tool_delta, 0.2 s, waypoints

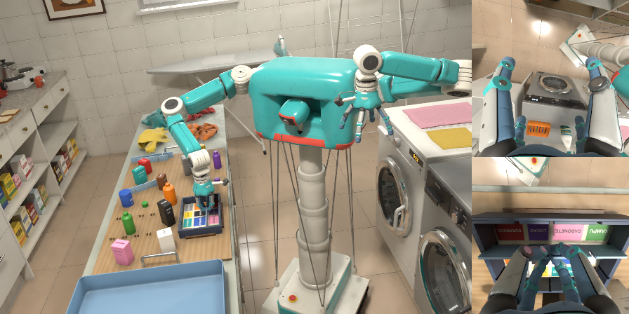R -230 943 1354, -2 100 -2, -66 -3 -75, 2, tips 0 -8 122, 8 0 123, 0 8 123, -7 0 123. L 324 574 1155, 0 100 0, -86 0 52, 126, tips 0 73 123, 73 0 123, 0 -73 123, -73 0 123. Base. Camera 996, -6 47 88, 99 12 0

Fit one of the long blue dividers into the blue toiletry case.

R500500505500500500498t500525481i464500463m500464464r536500464 L500500500 B500500500
